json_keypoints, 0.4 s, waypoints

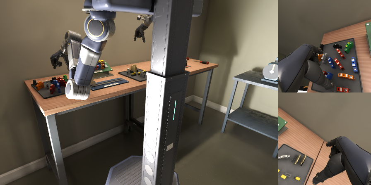R 525 -382 1095, 0 0 -100, 100 0 0, 72, tips 15 -12 123, 15 106 124, 6 44 75, -10 40 66, -21 39 60. L 493 263 953, 13 -2 -99, -86 -50 -10, 72, tips 15 12 123, 15 -106 124, 6 -44 75, -10 -40 66, -22 -39 60. Base. Camera -572 562 1235, 69 -61 -39, -65 -76 3
{"right": {"points": [525.7, -382.1, 1215.4, 479.4, -381.9, 1095.5, 571.3, -381.9, 1095.2], "thumb": [15.1, -12.3, 123.0], "index": [15.5, 105.5, 123.8], "middle": [5.9, 43.8, 74.6], "ring": [-10.1, 40.3, 66.5], "little": [-21.1, 39.4, 59.7]}, "left": {"points": [478.0, 265.4, 1072.3, 454.0, 239.8, 948.7, 532.9, 286.2, 958.0], "thumb": [15.1, 12.3, 123.0], "index": [15.4, -105.5, 123.8], "middle": [6.2, -43.9, 74.8], "ring": [-10.2, -40.2, 66.3], "little": [-21.7, -39.0, 60.1]}, "base": [0.0, 0.0, 0.000]}

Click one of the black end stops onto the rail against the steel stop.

{"right": {"points": [525.5, -382.1, 1215.8, 479.5, -382.0, 1095.9, 571.1, -382.0, 1095.7], "thumb": [14.9, -12.0, 123.1], "index": [15.7, 105.6, 124.2], "middle": [5.8, 43.1, 75.2], "ring": [-10.2, 40.3, 66.7], "little": [-20.8, 39.3, 59.6]}, "left": {"points": [520.1, 253.4, 1077.9, 493.8, 224.5, 955.6, 572.0, 271.7, 961.9], "thumb": [15.0, 12.0, 123.1], "index": [15.7, -105.7, 124.2], "middle": [5.7, -43.0, 75.2], "ring": [-10.2, -40.4, 66.6], "little": [-21.4, -39.0, 60.1]}, "base": [-0.2, 0.1, 0.000]}
